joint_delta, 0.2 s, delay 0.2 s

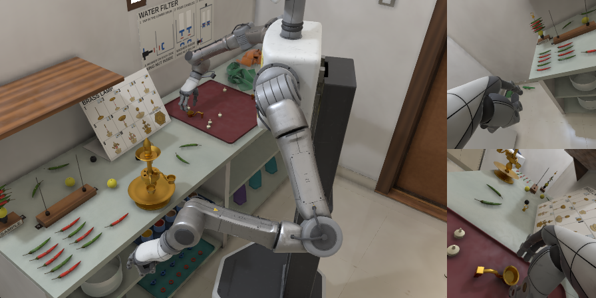R joints 34 63 -59 52 132 -55 -96, 538 -562 65, 0 0 -100, 47 88 0, 53, tips 13 16 134, 26 86 135, 7 86 135, -11 43 71. L joints -31 39 20 126 39 -63 12, 344 561 204, 0 0 -100, -99 -17 0, 0, tips 27 -85 102, 31 -119 131, 6 -43 70, -11 -41 64. Torso joints 914. Base. Camera 26 1246 1189, 14 -79 -60, -98 -20 2

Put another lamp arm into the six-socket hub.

R500476510463494489483498t500503500i500498500m500498500r500500500 Lt500501501i500501500m501500499r500500501 B500500500
